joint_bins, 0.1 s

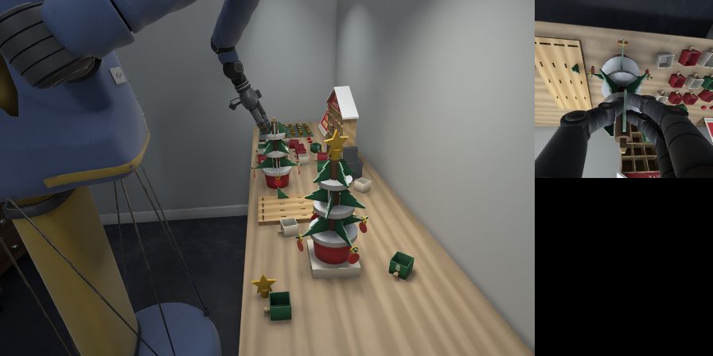R joints 114 -9 -115 114 -67 -9 132, 608 217 266, 40 -1 -92, 18 98 7, 2, tips 0 -12 177, 15 13 178, -15 13 178. Torso joints 795. Base. Camera 356 -969 611, 18 88 -43, 97 -23 -6

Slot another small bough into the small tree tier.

131 128 130 129 128 131 129 16 128 126 128 128 129 128 128 129 128 129 128 128 128
